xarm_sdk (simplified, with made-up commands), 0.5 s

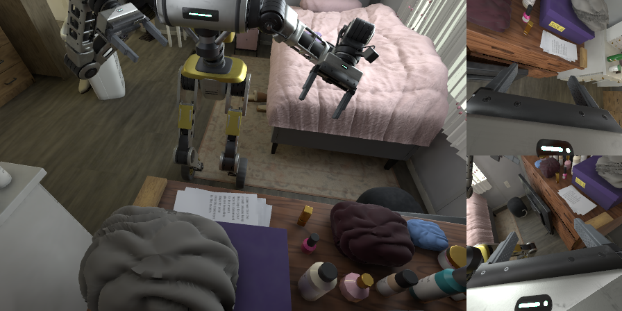R 309 -98 299, 27 78 -56, 95 -31 2, 110. L 364 386 222, 67 -33 -67, -9 -93 37, 98. Camera 916 217 589, -66 -7 -74, -15 99 4
right.set_servo_cartesian([308.5, -98.0, 298.7, 178.1, -56.1, 73.3])
right.set_gripper_position(850)
left.set_servo_cartesian([363.7, 386.4, 221.5, 151.2, -40.4, 13.9])
left.set_gripper_position(760)

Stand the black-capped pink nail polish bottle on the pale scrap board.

right.set_servo_cartesian([308.6, -98.0, 298.7, 178.1, -56.1, 73.3])
left.set_servo_cartesian([448.9, 403.4, 194.2, 158.8, -44.0, 3.9])
left.set_gripper_position(309)
